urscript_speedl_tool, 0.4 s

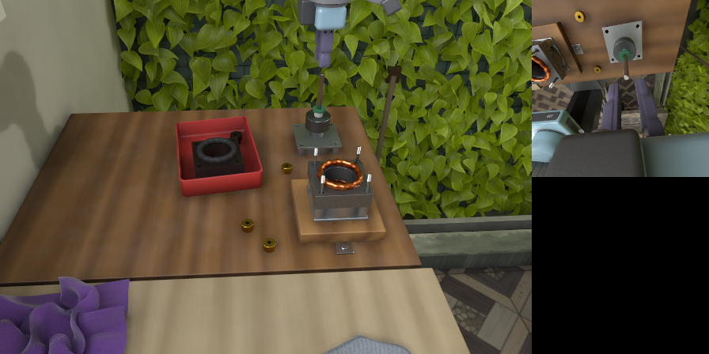R 93 293 657, 1 100 0, -14 0 99, 17. Camera 463, 0 63 77, 100 -1 0

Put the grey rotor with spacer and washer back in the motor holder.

speedl(in_tool([-0.002, 0.003, 0.018, -0.01, 0.01, 0.00]), a=5)
rq_move(194)
